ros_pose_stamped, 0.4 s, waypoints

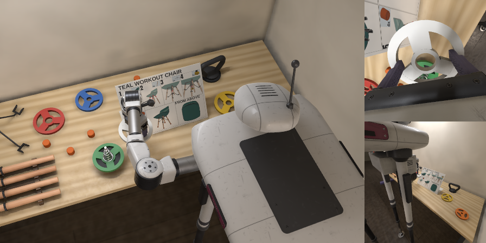R 577 315 904, 0 1 -100, -89 -46 -1, 99. Base. Camera -341 461 2395, 50 -20 -84, -34 -94 2
pose: {position: {x: 0.5774, y: 0.3152, z: 0.9038}, orientation: {x: -0.854, y: 0.520, z: 0.001, w: 0.004}}
gripper: {position: 0.0990}
base: {forward: 0.0000, left: 0.0000, turn_left: 0.000}

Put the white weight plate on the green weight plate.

pose: {position: {x: 0.5607, y: 0.4167, z: 0.9138}, orientation: {x: -0.840, y: 0.543, z: 0.000, w: 0.006}}
gripper: {position: 0.1100}
base: {forward: -0.0002, left: -0.0002, turn_left: 0.000}
